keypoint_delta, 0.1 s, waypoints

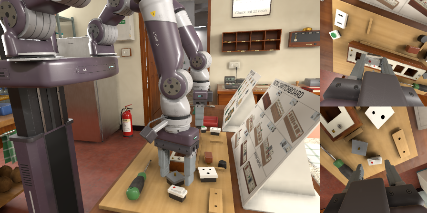R 31 285 446, -1 100 0, 83 1 -56, 58. L 141 245 748, -1 100 4, -15 4 -99, 43. Base. Camera 363, -1 24 97, 100 3 0

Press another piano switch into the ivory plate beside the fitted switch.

R499500500501500498502500500 L494499502514499511487500492 B501500500
